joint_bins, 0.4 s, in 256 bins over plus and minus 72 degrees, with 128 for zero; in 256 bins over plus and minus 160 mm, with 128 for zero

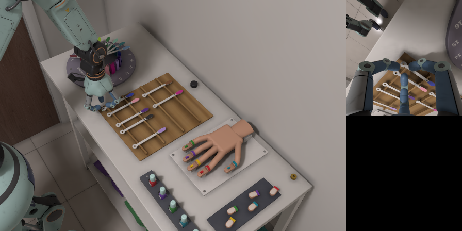R joints -12 30 124 -4 18 3, 376 83 834, 1 1 -100, 98 21 1, 21, tips 0 -19 133, 17 9 133, -16 9 133. Torso joints 282. Base. Camera 78 -766 1829, 37 52 -77, 82 -57 0

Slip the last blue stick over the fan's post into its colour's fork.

128 132 127 127 124 128 38 128 128 128 128 128 128 128 128 128 128 128 128 128
